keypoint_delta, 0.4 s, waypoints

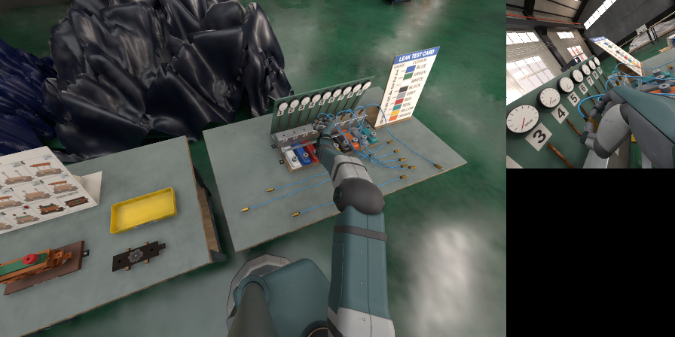R 324 625 649, -41 25 88, 90 -2 43, 2, tips 17 35 106, 19 59 108, 6 45 62. Base. Head 70 60. Camera 1565, 0 87 50, 100 0 0

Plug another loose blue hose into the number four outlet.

R503526519506496504498496500t503518488i504482488m500500500 B501500499
